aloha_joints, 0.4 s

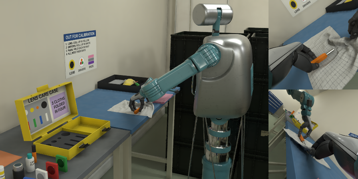R joints 51 51 -84 99 25 9 29, 471 -94 855, 32 51 -80, 42 68 60, 0, tips 15 45 122, 16 58 126, 4 52 124. L joints 60 32 -84 105 21 -65 85, 492 64 838, 1 -21 -98, -100 2 -2, 16, tips 16 -33 124, 21 -64 125, 4 -64 125. Torso joints 325. Base. Camera -212 1763 1462, 38 -89 -26, -92 -40 1
[1.044, 0.562, -1.465, 1.825, 0.363, -1.126, 1.487, 0.17, 0.016, -0.033, 0.124, 0.021, -0.064, 0.125, 0.004, -0.064, 0.125, 0.883, 0.891, -1.458, 1.720, 0.439, 0.155, 0.500, 0.00, 0.015, 0.045, 0.122, 0.016, 0.058, 0.126, 0.004, 0.052, 0.124, 0.325, 0.000, 0.000, 0.000]

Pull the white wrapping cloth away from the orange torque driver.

[1.043, 0.560, -1.466, 1.822, 0.362, -1.126, 1.487, 0.01, 0.018, -0.054, 0.116, 0.020, -0.051, 0.121, 0.004, -0.056, 0.122, 0.562, 0.879, -1.107, 1.837, 0.435, -0.007, 0.378, 0.00, 0.019, 0.066, 0.112, 0.020, 0.037, 0.117, 0.005, 0.046, 0.121, 0.325, 0.000, 0.000, 0.000]
